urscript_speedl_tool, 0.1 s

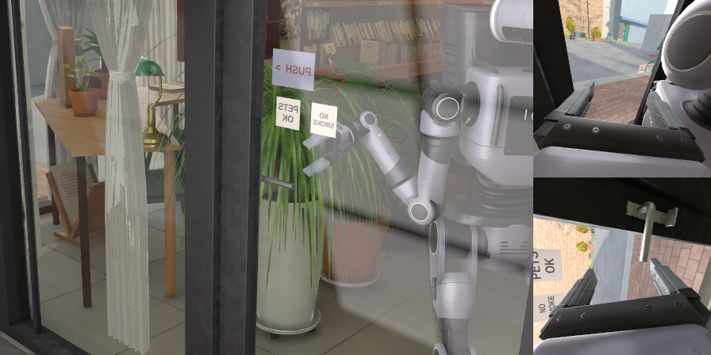R 130 473 1807, -76 36 -53, 6 87 50, 94. L 796 172 1591, -97 10 -23, -23 3 97, 94. Camera 1473, 1 28 96, 100 -3 0

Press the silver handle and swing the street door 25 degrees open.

speedl(in_tool([0.016, 0.068, 0.024, -0.25, 0.15, 0.38]), a=5) # right
rq_move(0) # right
speedl(in_tool([0.000, 0.000, 0.000, 0.00, 0.00, 0.00]), a=5) # left
rq_move(0) # left
